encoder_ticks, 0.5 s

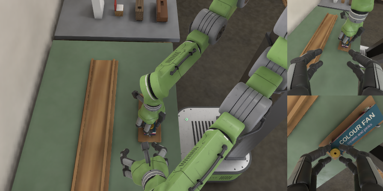R joints -51 24 33 37 38 -115 -138, 421 219 68, 0 0 -100, -69 -73 0, 20, tips 18 -18 147, 18 18 147, -18 18 147, -18 -19 147. L joints 47 4 78 13 109 -157 46, 458 383 200, 17 -69 -70, -97 -24 0, 67, tips 18 42 147, 18 -41 147, -18 -42 147, -18 42 146. Torso joints 763. Base. Camera 476 651 931, -3 -55 -84, -100 2 3
1470,2319,2427,2468,2482,737,482,20,18,-18,147,18,18,147,-18,18,147,-18,-19,147,2581,2088,2936,2194,3293,260,2576,67,18,42,147,18,-41,147,-18,-42,147,-18,42,146,763,0,0,2048

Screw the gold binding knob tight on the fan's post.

1470,2324,2407,2490,2489,724,252,20,19,-19,147,18,19,147,-18,19,147,-18,-18,146,2581,2088,2936,2193,3293,260,2576,68,18,42,147,18,-42,147,-18,-42,147,-18,42,147,763,0,0,2048
